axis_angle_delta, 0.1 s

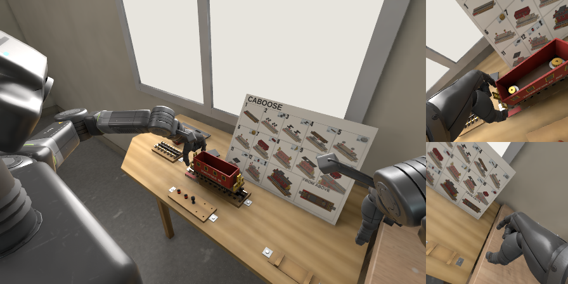R 444 -327 198, 0 0 -100, 100 0 0, 41, tips 15 8 124, 15 85 125, 7 43 74, -10 40 66, -22 39 60. L 494 196 82, 1 1 -100, -100 0 -1, 42, tips 15 -8 124, 15 -85 125, 6 -44 73, -10 -41 64, -22 -40 58. Base. Camera 57 -278 586, 62 54 -56, 64 -77 -3

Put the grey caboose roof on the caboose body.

right rotation: -0.68 0.40 -0.61 0.1; gripper: 4.1; thumb: -0.1 0.0 0.0; index: 0.0 0.0 0.0; middle: 0.0 0.0 0.0; ring: 0.0 0.0 -0.1; little: 0.0 0.0 -0.1
left position: -0.1 0.0 1.6; gripper: 4.1; thumb: 0.0 0.0 0.0; index: 0.0 0.0 0.0; middle: 0.0 0.0 -0.1; ring: 0.0 0.0 0.1; little: 0.0 0.0 0.1
base: 0.0 0.0 0.0
